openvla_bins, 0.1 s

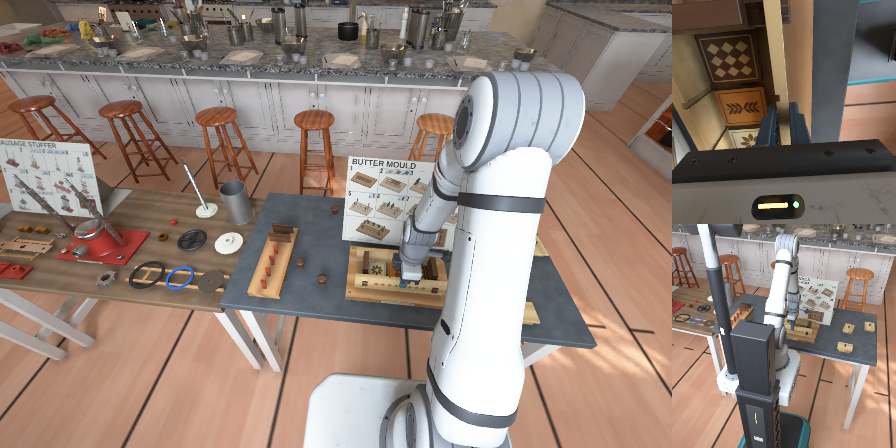R 200 171 797, 0 70 72, -11 71 -69, 12. Base. Camera 1563, 0 -69 -72

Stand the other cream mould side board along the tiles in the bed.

128 125 130 128 128 128 1 128 128 128
